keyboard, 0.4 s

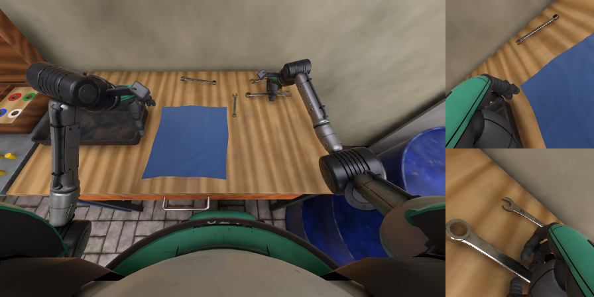R 214 484 547, 1 100 1, -4 -1 100, 15, tips 17 25 106, 17 68 107, 6 43 74, -10 40 66, -21 39 60. L -233 354 305, 0 100 0, 0 0 -100, 96, tips 15 12 123, 21 -106 124, 4 -106 125, -13 -107 122, -28 -104 102. Base. Head 0 54. Camera 1284, 0 88 48, 100 0 0

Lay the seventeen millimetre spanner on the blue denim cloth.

R> f3 s1
